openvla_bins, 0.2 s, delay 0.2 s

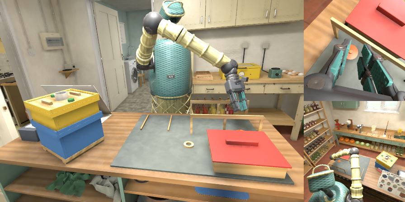R 452 31 854, 11 95 -28, -99 10 -7, 26. Base. Camera 497, -7 -94 -34

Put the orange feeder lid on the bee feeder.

129 143 134 128 126 127 58 128 128 128
